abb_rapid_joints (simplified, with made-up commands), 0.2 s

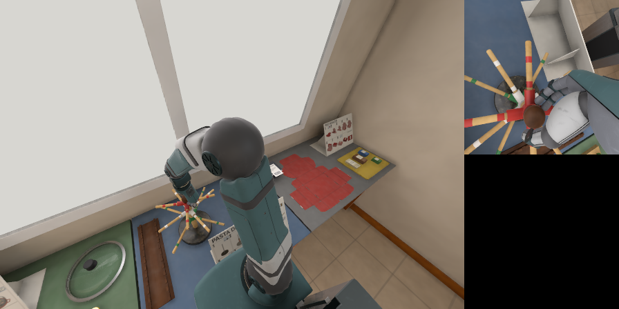R joints -19 15 122 42 168, 468 132 336, 52 31 -80, -69 -41 -60, 44, tips 16 17 125, 24 77 126, 6 76 125. Torso joints 768. Base. Camera 14 133 966, 65 -35 -67, -48 -88 0
MoveAbsJ [-19.0,15.5,122.3,42.3,168.2], v10, fine, tool0;
g_MoveTo 44.4;
Set_thumb [15.6,17.0,124.7];
Set_index [23.9,76.6,125.5];
Set_middle [6.5,76.2,125.2];
Set_torso [767.6];
Set_base [0.0,0.0,0.0];

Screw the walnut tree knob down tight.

MoveAbsJ [-19.6,12.5,123.3,45.1,164.7], v100, fine, tool0;
g_MoveTo 44.3;
Set_thumb [15.7,17.1,124.7];
Set_index [23.3,76.9,125.5];
Set_middle [6.5,76.1,125.3];
